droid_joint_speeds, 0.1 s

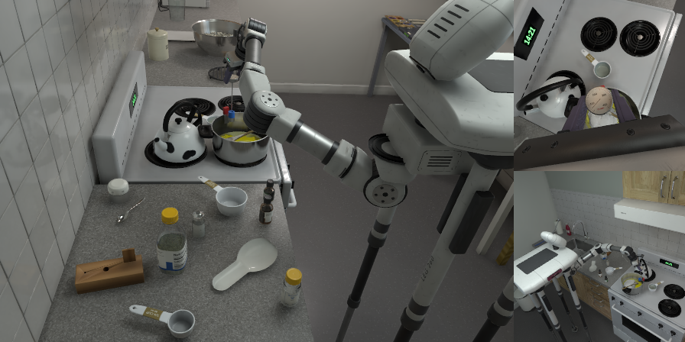R joints 17 109 80 74 91 83 -38, 614 -568 1183, 26 -39 -89, -83 -55 0, 43. Torso joints 677. Base. Camera 685 814 1781, -11 -80 -58, -99 8 7

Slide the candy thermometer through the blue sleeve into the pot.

[-0.04, -0.04, 0.02, 0.10, 0.03, -0.04, -0.06, 0.69, -0.003, 0.000, 0.000, 0.00]
